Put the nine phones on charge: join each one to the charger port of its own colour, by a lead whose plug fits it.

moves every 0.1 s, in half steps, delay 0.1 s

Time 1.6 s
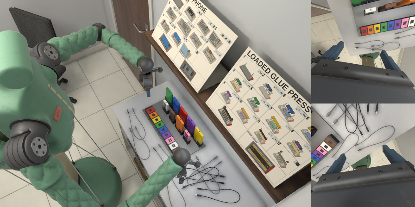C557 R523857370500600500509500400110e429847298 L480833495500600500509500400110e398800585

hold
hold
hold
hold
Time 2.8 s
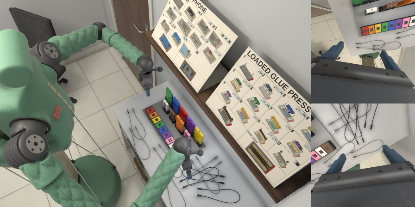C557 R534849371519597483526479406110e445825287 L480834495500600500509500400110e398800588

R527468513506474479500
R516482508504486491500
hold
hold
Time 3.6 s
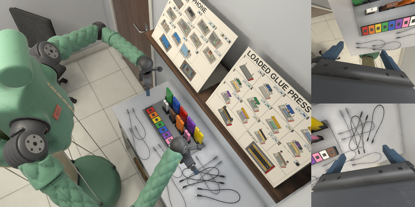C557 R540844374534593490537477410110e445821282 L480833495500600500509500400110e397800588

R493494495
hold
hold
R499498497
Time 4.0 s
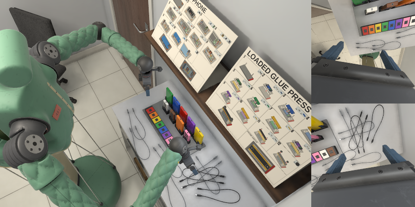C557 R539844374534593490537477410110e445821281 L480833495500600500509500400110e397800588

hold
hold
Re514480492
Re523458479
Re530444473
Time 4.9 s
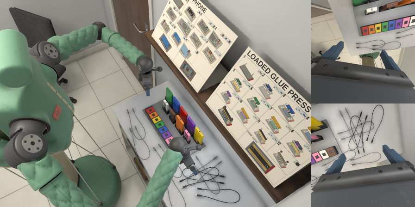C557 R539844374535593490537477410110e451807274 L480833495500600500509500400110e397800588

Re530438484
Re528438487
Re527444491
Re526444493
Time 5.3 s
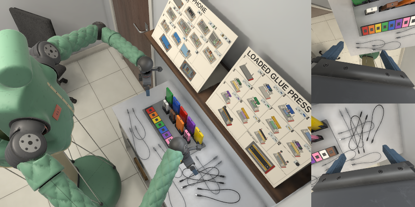C557 R539844374535593490537477410110e455795270 L480833495500600500509500400110e397800589

Re526446495
Re526446499
Re528442500
Re527442502
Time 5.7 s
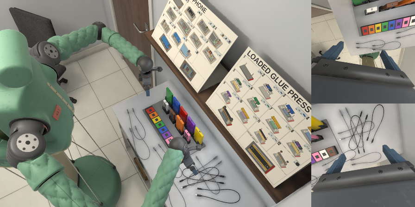C557 R539844374535593490537477410110e459784268 L480833495500600500509500400110e397800588

R496498499502500501500
hold
R496498499
hold
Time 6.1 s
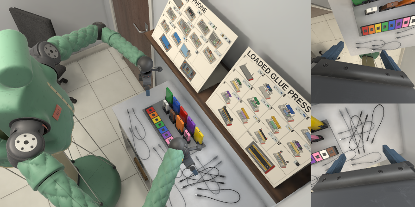C557 R539844374535593491537478410110e462776267 L480833495500600500509500400110e397800588

hold
R497500501500500500460 L497500497500500500460
R491508507504504501460 L498508489501500496460
R481520516511510506460e506514513 L498520476504498491460
R466538532523522517460 L503542454507498475460
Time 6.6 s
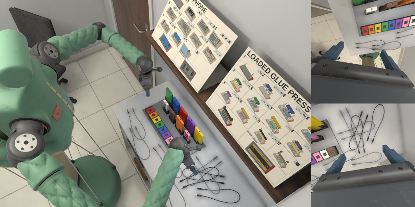C557 R539845374534594491537478409107e462777268 L480834494501600500509500400100e398800588

R457552546532534527460 L505562436511496459460
R453558551536544535460 L507570430511496444463
R452558552536548540477 L508570428509498437500e488552470
R452554554535550543500 L507568430506502438500e484552470
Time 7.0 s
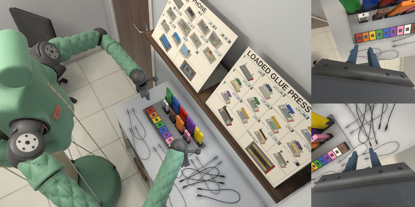C557 R531855383516599505517502401026e461785270 L481846483526596507512504401023e397810583

R453554557532554546500 L508570428501504441500e476562463
R453552557528556551500 L504562439498506454500
R451552561524558554500 L503548454499504470500
R453550557522556555500e490564539 L503524475499502485500
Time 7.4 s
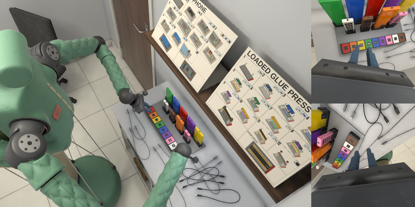C557 R522866395489596526474523406023e458798275 L483860470561579508511502401023e392821577

R452550559519554557500
R451552561517554558500
R448558564513548556500 L496498499
R455560558510536542500
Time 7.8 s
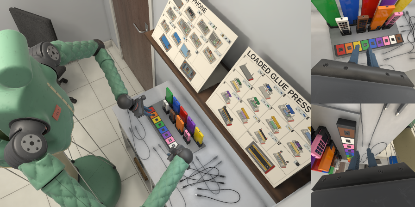C557 R512878407467582547432514428023e454811282 L484863467566575508511501401023e390824574

R460562549507524526500
R475544531504512512500
R485526516
hold
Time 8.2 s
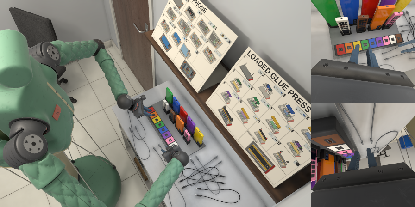C557 R504890417459571558418500443023e449822288 L484864467566575508510501401023e390824574

R497500501
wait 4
L498496499
R499498502
L496496499
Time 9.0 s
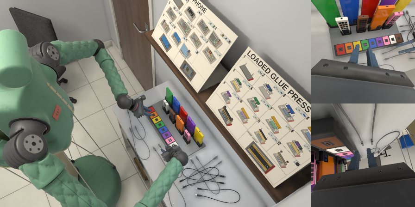C557 R504891418459571558418500443023e449823289 L484863467566575508510501401023e390824574

L496496499
hold
hold
R489508511
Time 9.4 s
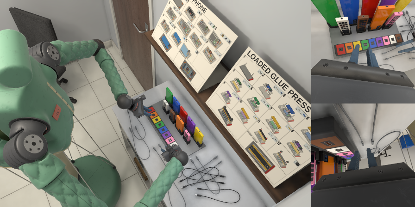C557 R504891418459571558418500443023e450823289 L484863467566575508510501401023e390824574

R482520525e506512524
R476532534
R480534531
R478536530
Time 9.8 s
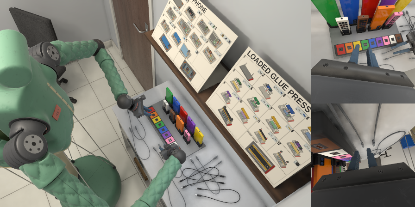C557 R501896423459571558418500443023e450825292 L484863467566575508511501401023e390824574

R479534526
R483530521
R488526515
R491516507
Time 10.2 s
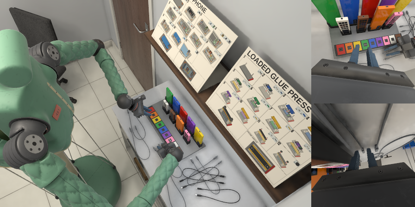C557 R497903428459571558418500443023e449829297 L484863467566575508510501401023e390824574

hold
hold
R496504500498500499477 L498498499500500500519
hold
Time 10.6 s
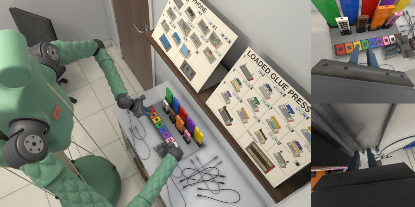C557 R497904429459571558418500443023e448830298 L484863467566575508510501401023e390824574

hold
hold
R494504498500500500500
hold
R494498498 L497496490
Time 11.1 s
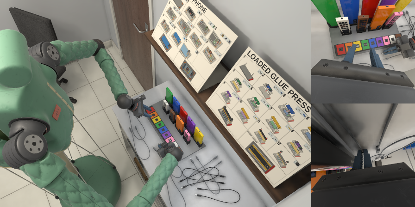C557 R497904429460571558418500443006e449830298 L484863467566575508510501401042e390824574

R497486497 L495496474501500503500
R497466497 L488496448500498504500
R500442496 L478492417500494506500e545554427
R499420497502500501500 L467490389500492504500e555570401
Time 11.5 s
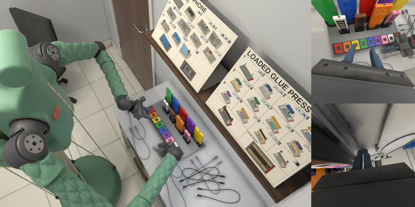C557 R497902429460571558418500443006e449829297 L483863462564576508511501401042e392828571

R499398497e522464481 L464484375503492499500e555576384
R499380497502502501500e522460476 L464488371503494493500e544574378
R496370499502504501500e519458473 L469494373501496485500e535564381
R491364501504508501500e515462472 L488512401499498485500e523546410
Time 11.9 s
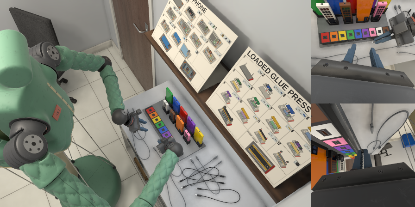C557 R497882429460571558418500443006e452822291 L477861438564576512516502401042e402843549

R489362502506510502500e511462470 L519534451e515520456
R486362503507512503500e509464471 L531538491497500497500e508502490
R483360504507512503500 L526526506
R481364504507514503500 L511510506
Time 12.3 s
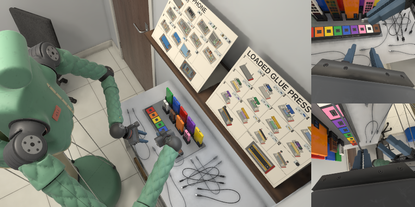C557 R495854428464568563414501449006e454813284 L479866425569571513517500402042e405849537

R480364503509516504500 L501500503
R478362502511516504500
R477360504511518504500
R480362507511518504500e513462483
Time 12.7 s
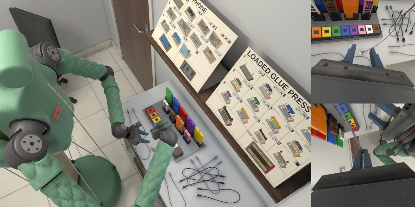C557 R491823429471563572408502460006e454804276 L480868425569571512517500401042e405849537

R485360511511518504500
R491360518511518504500
R498362521511516504500
R505362527511514504500
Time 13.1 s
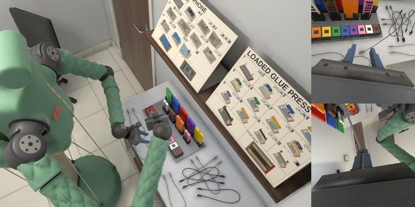C557 R489798430478557579404502472006e457798273 L480868425569571512517500401042e405849537

R513368533509512504500
R518380537507510503500
R519404535506508502500
R513434527
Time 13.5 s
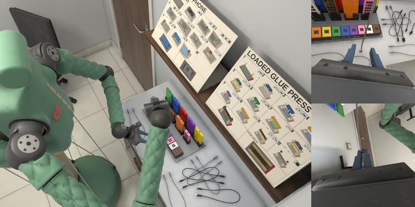C557 R492772436484552584402501480006e465790279 L480868425569571512517500401042e405849537

R505466515
R500486506
R497494503
Re502498501
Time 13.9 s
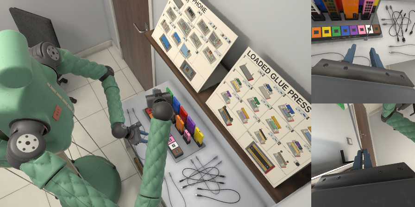C557 R494763439485550585402501482006e470786283 L480868425569571512517500401042e405849537

hold
hold
hold
hold
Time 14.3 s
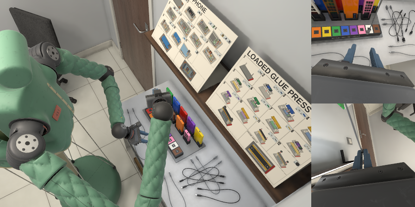C557 R494763439485550585402501482006e470785282 L480868425569571512517500401042e405849537

R498498506 L497498503
R495498507
R496498505
R497498503
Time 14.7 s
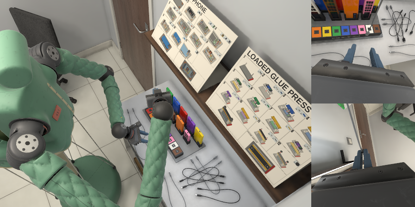C557 R494763440485550585402500482006e470786283 L480868425569571512517500401042e405849537

hold
L499498502
hold
hold
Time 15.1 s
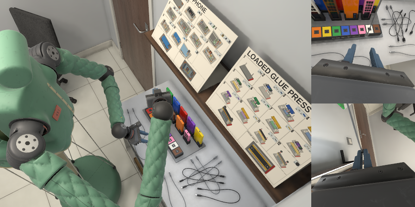C557 R494763440485550585402501482006e470786283 L480868425569571512517500401042e405849537

hold
hold
hold
hold
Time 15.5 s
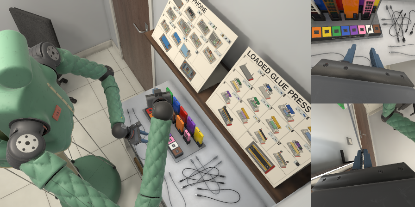C557 R494763440485550585402501482006e470786283 L480868425569571512517500401042e405849537

hold
hold
hold
hold
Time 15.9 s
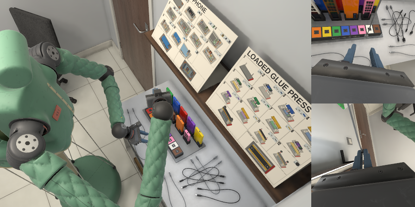C557 R494763440485550585402501482006e470786283 L480868425569571512517500401042e405849537

hold
hold
hold
hold
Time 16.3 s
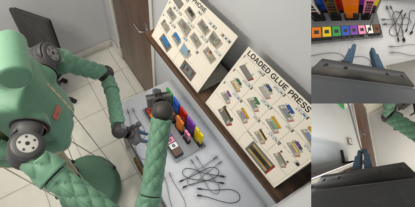C557 R494763440485550585402501482006e470786283 L480868425569571512517500401042e405849537

hold
hold
hold
hold
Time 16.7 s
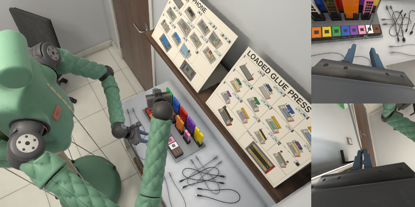C557 R494763440485550585402501482006e470786283 L480868425569571512517500401042e405849537

hold
hold
hold
hold
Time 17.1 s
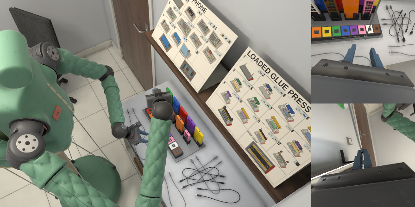C557 R494763440485550585402501482006e470786283 L480868425569571512517500401042e405849537

hold
hold
hold
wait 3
L515514501503500497500
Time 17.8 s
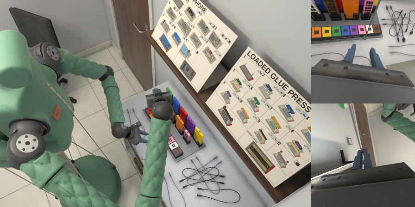C557 R494763440485550585402501482006e470786283 L480868425569571512517500401042e405849537

L534532500505498493500
L547542501505498491500
L548544503505498493500e519496488
L549544506504500495500
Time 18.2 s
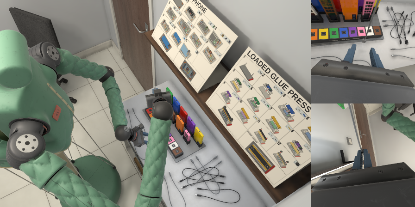C557 R494763440485550585402501482006e470786283 L486874425572568514518502402042e406849536

L547540507
L538536506
L531528508
L518516505
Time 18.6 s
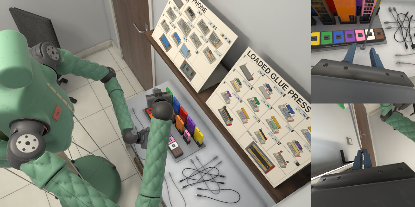C557 R494763440485550585402500482006e470786283 L496883426573567516518503402042e408849534

hold
hold
hold
L497498501500500500460
L497498501500500500460
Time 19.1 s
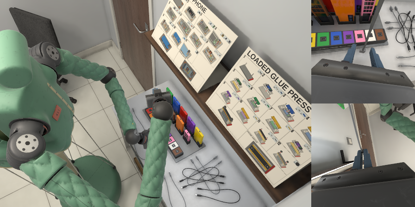C557 R494763440485550585402501482006e470785283 L499885427573567516518503402042e409849534

L497498501500500500460
L497496501500500500469
hold
hold
R499504504501498498500 L496496509e506494507
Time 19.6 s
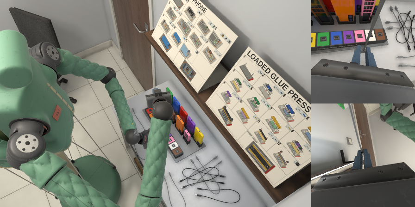C557 R494763440485550585402501482006e470785283 L499885427573567516518503402015e409849534

R504516506501496492500 L494494526498498499500e502490518
R515534512500488477500 L490490554498494499500e488484538
R524554516500476460500 L482484585499490502500e473478558
R529570520502466443500 L478478614497484501500e463470576
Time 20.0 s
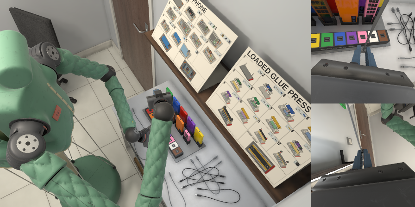C557 R496767441485551585403508479006e470787284 L498884432573567517520503402015e407847538

R531574520503462437500 L475474627497480503500e456466582
R531574520503456430500 L472470635497476503500e451460584
R530568518503454430500 L468468634497476503500e452456580
R529564513502452432500 L472476630497474501500e453456574
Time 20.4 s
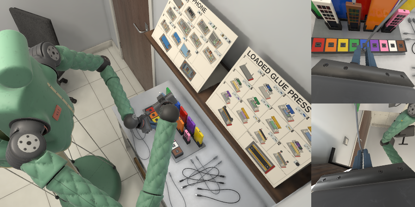C557 R502782445485555582424547455006e470795288 L493880457568569524532501405015e397840555

R527564513502450432500 L477490628499474502500e454458566
R527562513504448433500 L485516597499478502500e463474541
R527562513506446434500 L492546550e477498510
R528560511505444436500 L496556511500496500500e491514490
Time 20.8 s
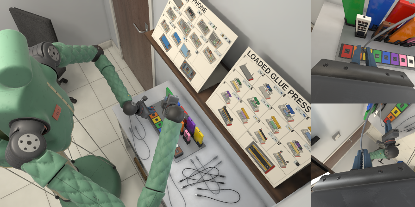C557 R509796448484560579473574438006e470799293 L488878481562570534548500412015e387831569

R529560509505442436500 L497544497e499514487
R527558508506442438500 L498522495e504508491
R526558510508442441500
R528558511509440442500
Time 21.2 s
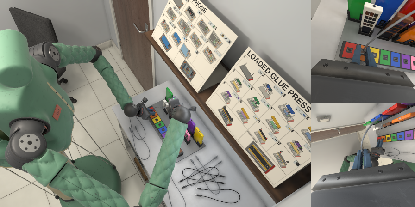C557 R515809451481564574533576443006e471803300 L488888483562570535550500413015e385833568

R526558510511438444500
R527562508513436443500
R528562506512438445500
R528564506514438447500
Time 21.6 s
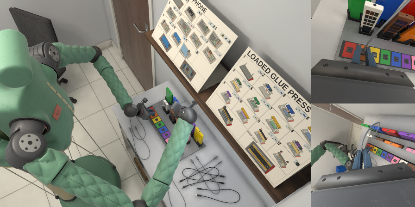C557 R521822453475567570579556475006e472807307 L488888483562570535550500413015e385833568

R528566506515436448500e511512549
R525570507517436449500e509512549
R524578505517434449500
R516584504516446459500
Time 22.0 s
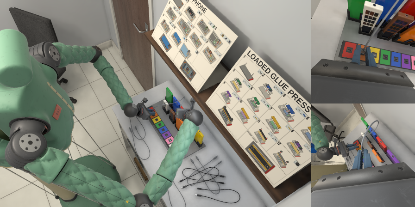C557 R527836455469569565595524520006e473810315 L488888483562570535549500413015e385833568

R508588501511462472500
R503574499506480485500
R499554497
R499528497
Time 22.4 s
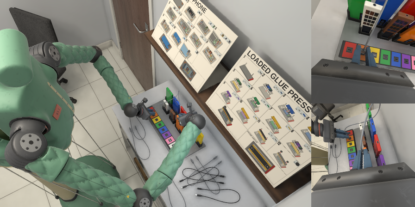C557 R530854456465571561588501548006e472816321 L488888483562570535549500413015e385833568

R499512497
hold
hold
hold
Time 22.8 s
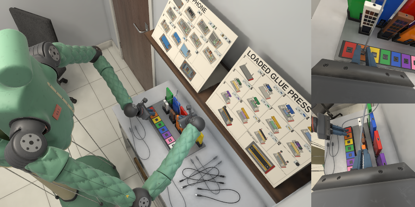C557 R530859456466571561587501548006e471817322 L488888483562570535549500413015e385833568

hold
R497496497
R498496493 L500496496
R498496493
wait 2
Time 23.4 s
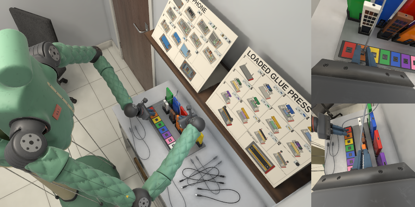C557 R530858455466571561587501548006e471817322 L488888483562570535549500413015e385833568

R499496497501498498500
R500498500500498496500 L499502497
R502500501500498496500 L501506498503498499500
R500504500 L501508498
R499504497 L501506498
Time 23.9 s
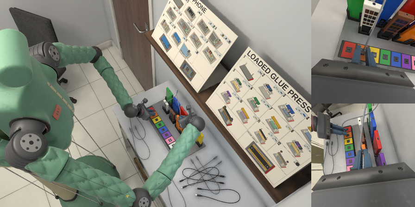C557 R530859456466572561587499549006e471817322 L488889483562570536550500413015e385834567

R496504499 L499504497
R498504499 L498504499
R499506497 L498504499
R499506497 L496504499
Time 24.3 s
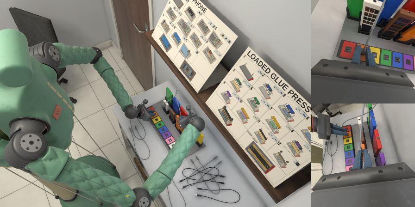C557 R530860456466572561587499550006e471818323 L489890483562570536550501414015e385835566

L496504499
R497504497
hold
hold
